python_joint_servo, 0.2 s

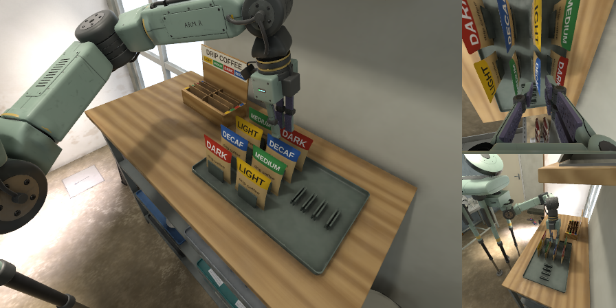R joints -24 105 73 99 -103 -90 21, 682 -279 176, 13 -21 -97, 97 -16 17, 22. Torso joints 618. Base. Camera 268 -412 502, 59 39 -71, 56 -83 2
arm.servo_j([-0.420, 1.840, 1.283, 1.735, -1.798, -1.563, 0.374])
arm.gripper.move(0.022)
torso.move(0.618)
base.move(0.000, 0.000, 0.000)

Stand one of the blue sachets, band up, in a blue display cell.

arm.servo_j([-0.413, 1.816, 1.305, 1.743, -1.770, -1.546, 0.370])
